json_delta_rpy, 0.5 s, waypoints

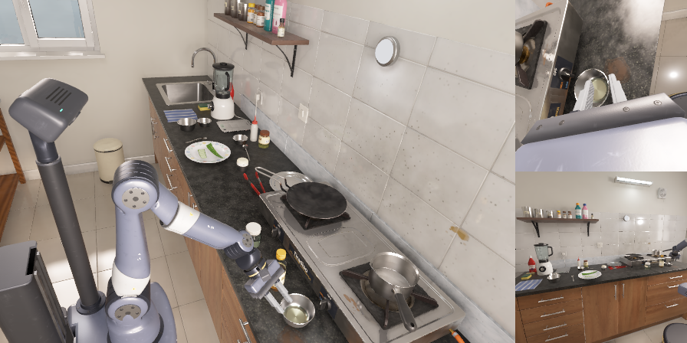R 464 -170 108, 45 -56 -70, -88 -41 -24, 30. Base. Camera 85 -666 931, 39 76 -53, 91 -41 8

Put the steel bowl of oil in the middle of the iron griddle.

{"arm": {"position": {"x": 12.8, "y": -14.1, "z": -56.3}}, "base": {"forward": -0.1, "left": -0.2, "turn_left": 0.0}}
